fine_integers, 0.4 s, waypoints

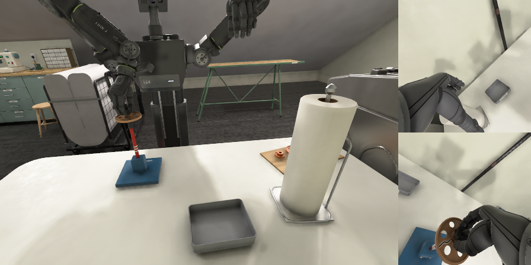R 431 -74 277, -1 0 -100, 94 -34 -1, 25, tips 14 20 104, 20 58 105, 5 56 105, -8 34 51, -17 33 46. L 496 281 498, 0 0 -100, -100 0 0, 81, tips 13 10 103, 18 -89 104, 3 -90 105, -11 -90 102, -24 -88 86. Base. Camera 1049 159 487, -89 2 -45, 5 100 -4
43141,-7423,27710,-25676,-17941,125,2458,1373,1997,10425,1957,5817,10502,542,5613,10470,-826,3393,5098,-1743,3264,4612,49556,28052,49830,22199,-22184,8,8060,1264,1034,10330,1775,-8904,10425,334,-8953,10525,-1056,-9012,10210,-2365,-8788,8574,0,0,0

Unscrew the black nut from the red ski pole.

43066,-7508,27768,-12923,-28538,-36,909,1271,3328,10027,1872,5122,10321,526,5092,10286,-826,3393,4896,-1753,3365,4378,49563,27991,49849,22217,-22194,7,8060,1264,1034,10330,1775,-8904,10425,334,-8953,10525,-1056,-9012,10210,-2365,-8788,8574,13,-3,-1
